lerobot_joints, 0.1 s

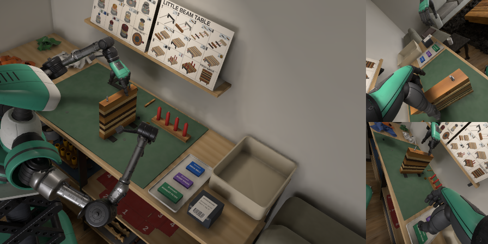R joints 79 55 -29 102 99 -100 -18, 505 -234 1110, -1 -1 -100, 46 89 -1, 52, tips 15 13 124, 21 80 126, 4 80 126, -13 81 121, -27 83 109. L joints 89 47 -43 94 97 -94 -21, 546 172 1105, 0 1 -100, -39 92 1, 72, tips 15 12 123, 15 -105 124, 6 -43 75, -10 -40 67, -22 -39 60. Torso joints 211. Base. Camera 45 -1182 2232, 41 62 -67, 89 -44 14
{"right_j1.pos": 78.9, "right_j2.pos": 55.5, "right_j3.pos": -29.2, "right_j4.pos": 101.7, "right_j5.pos": 99.3, "right_j6.pos": -99.6, "right_j7.pos": -18.3, "right_grip.pos": 54, "right_thumb_x.pos": 14.6, "right_thumb_y.pos": 12.9, "right_thumb_z.pos": 124.4, "right_index_x.pos": 21.2, "right_index_y.pos": 80.3, "right_index_z.pos": 125.8, "right_middle_x.pos": 3.6, "right_middle_y.pos": 80.0, "right_middle_z.pos": 125.6, "right_ring_x.pos": -13.0, "right_ring_y.pos": 80.7, "right_ring_z.pos": 121.5, "right_little_x.pos": -27.2, "right_little_y.pos": 82.9, "right_little_z.pos": 109.2, "left_j1.pos": 88.5, "left_j2.pos": 47.1, "left_j3.pos": -42.9, "left_j4.pos": 94.1, "left_j5.pos": 97.4, "left_j6.pos": -94.0, "left_j7.pos": -20.5, "left_grip.pos": 75, "left_thumb_x.pos": 15.4, "left_thumb_y.pos": 12.4, "left_thumb_z.pos": 123.0, "left_index_x.pos": 15.0, "left_index_y.pos": -105.4, "left_index_z.pos": 123.6, "left_middle_x.pos": 6.3, "left_middle_y.pos": -43.4, "left_middle_z.pos": 74.6, "left_ring_x.pos": -9.9, "left_ring_y.pos": -40.5, "left_ring_z.pos": 67.1, "left_little_x.pos": -21.7, "left_little_y.pos": -39.4, "left_little_z.pos": 60.3, "t1.pos": 210.8, "forward.pos": 0.0, "left.pos": 0.0, "turn_left.pos": 0.0}

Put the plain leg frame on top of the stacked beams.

{"right_j1.pos": 78.9, "right_j2.pos": 55.5, "right_j3.pos": -29.2, "right_j4.pos": 101.7, "right_j5.pos": 99.3, "right_j6.pos": -99.6, "right_j7.pos": -18.3, "right_grip.pos": 55, "right_thumb_x.pos": 14.7, "right_thumb_y.pos": 12.1, "right_thumb_z.pos": 124.4, "right_index_x.pos": 21.2, "right_index_y.pos": 80.9, "right_index_z.pos": 125.8, "right_middle_x.pos": 3.6, "right_middle_y.pos": 80.0, "right_middle_z.pos": 125.6, "right_ring_x.pos": -13.0, "right_ring_y.pos": 80.8, "right_ring_z.pos": 121.5, "right_little_x.pos": -27.2, "right_little_y.pos": 82.6, "right_little_z.pos": 109.2, "left_j1.pos": 88.5, "left_j2.pos": 47.2, "left_j3.pos": -42.8, "left_j4.pos": 94.2, "left_j5.pos": 97.5, "left_j6.pos": -94.0, "left_j7.pos": -20.5, "left_grip.pos": 74, "left_thumb_x.pos": 15.6, "left_thumb_y.pos": 11.9, "left_thumb_z.pos": 123.4, "left_index_x.pos": 15.0, "left_index_y.pos": -104.4, "left_index_z.pos": 124.1, "left_middle_x.pos": 6.5, "left_middle_y.pos": -43.2, "left_middle_z.pos": 74.8, "left_ring_x.pos": -9.9, "left_ring_y.pos": -40.6, "left_ring_z.pos": 66.0, "left_little_x.pos": -21.5, "left_little_y.pos": -39.5, "left_little_z.pos": 59.9, "t1.pos": 210.8, "forward.pos": -0.1, "left.pos": 0.0, "turn_left.pos": 0.0}
